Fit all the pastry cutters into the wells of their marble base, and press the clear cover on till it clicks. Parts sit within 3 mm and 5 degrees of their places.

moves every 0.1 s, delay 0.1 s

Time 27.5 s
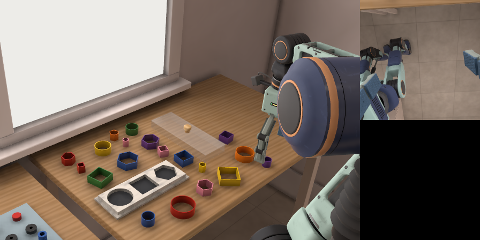C532 R570669488500600500554500584138e609596409

hold
B501499500
B502496499
B504492497
B506488495
B508484494
B510481493
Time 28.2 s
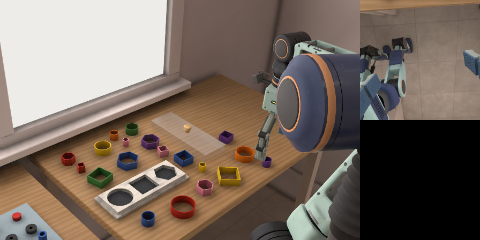C532 R571669491500600500555500583138e610596412

B512477491
B513474490
B514471489
B516468488
B517466487
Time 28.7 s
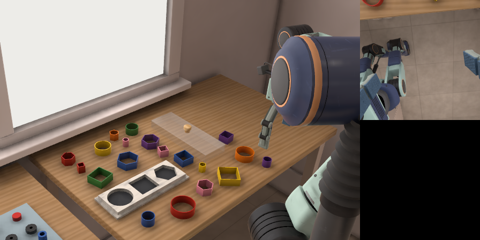C532 R577669505500600500558500581138e612596425

B518465487
B519464486
B519462486
B519461485
B520461485
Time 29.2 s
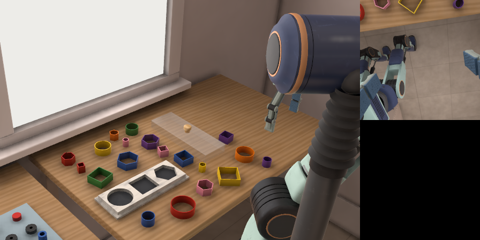C532 R585669526500600500562500578138e617596444

B520461485
B520461486
B518463487
B518465487
B517467487
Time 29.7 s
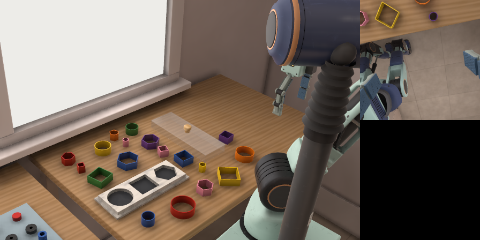C532 R596669548500600500566500575138e623596464

B516469488
B514471489
B513473490
B512477491
B511480492
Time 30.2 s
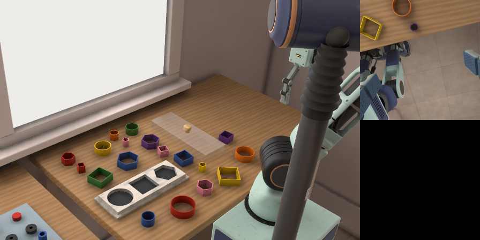C532 R605669565500600500569500572138e628596480

B508484494
B506488496
B504492497
B503495498
hold
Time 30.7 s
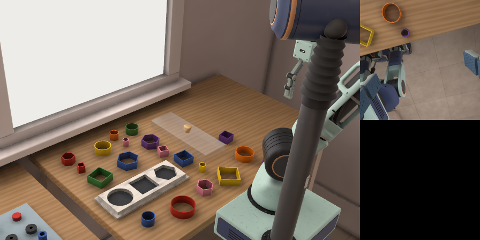C532 R610669573500600500571500570138e631596488

hold
hold
hold
hold
R491506498500499500460
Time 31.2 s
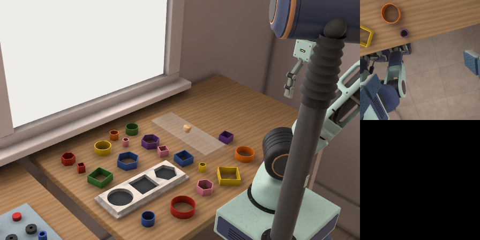C532 R610669574500600500571500570138e631596488

R480513495500498500460
R470519493500497500460
R463523492500497500460
R459525491500496500460
R456527491500496501460e492496512
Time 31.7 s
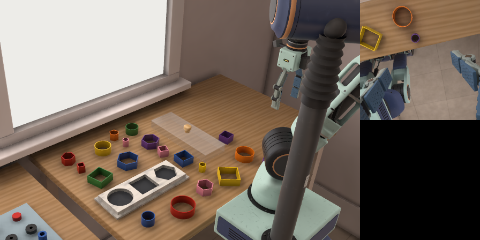C532 R596678571500600500568500573100e629595490

R456528490500496501460e490496515
R455529490500495501460e486494518
R454529490500495501500e482493520
R455529490500496501500e478493522
R455528490501496501500e476494523
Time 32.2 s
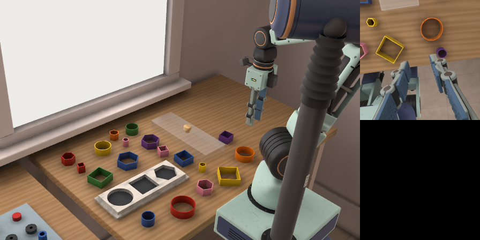C532 R572693566500600499562500579038e621591499

R455528490501495501500e473496526
R455529490500495501500e472498529
R455529490500496501500e471501532
R456530491500496501500e473505535
R459531491500496501500e474510538
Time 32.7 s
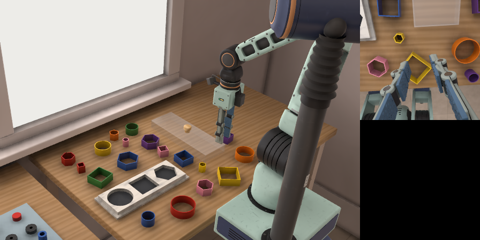C532 R547709561501600500555500583038e606589514

R467532493
R476531495501498501500
R487525497
R495517499
R499509500500500500500
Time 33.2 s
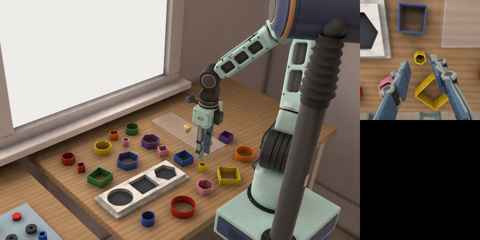C532 R534725558500600500552500586038e594595532

hold
hold
hold
R501512499
R502523499500499500500
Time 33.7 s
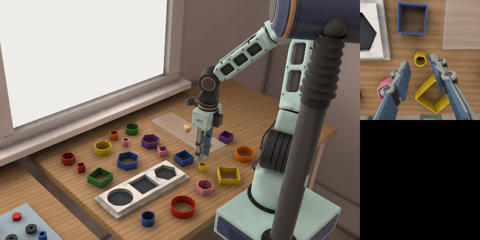C532 R534727558500600500552500586038e593596534

R502522499
R501514500
R500507500
R500503500
hold
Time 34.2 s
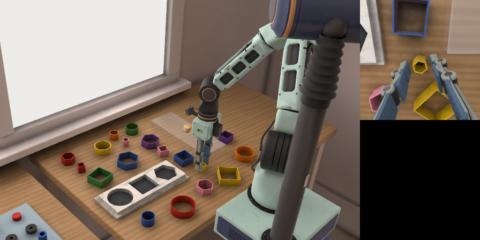C532 R535735558500600500551500586038e591600540

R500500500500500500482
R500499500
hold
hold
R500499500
